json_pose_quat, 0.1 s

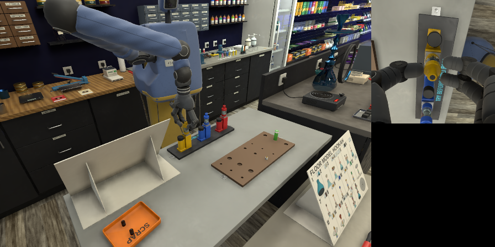R 571 -166 140, -1 0 -100, -97 -26 1, 27, tips 0 -26 159, 15 24 160, -15 23 160. Base. Camera 1379 -538 640, -80 37 -48, 44 89 -5
{"arm": {"position": [0.571, -0.166, 0.140], "rotation": [0.002, 0.793, -0.609, -0.005], "gripper": 0.027, "thumb": [0.000, -0.026, 0.159], "index": [0.015, 0.024, 0.160], "middle": [-0.015, 0.023, 0.160]}, "base": [0.000, 0.000, 0.000]}

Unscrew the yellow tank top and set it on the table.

{"arm": {"position": [0.572, -0.166, 0.139], "rotation": [0.002, 0.647, -0.763, -0.001], "gripper": 0.026, "index": [0.015, 0.023, 0.160], "middle": [-0.015, 0.024, 0.160]}}
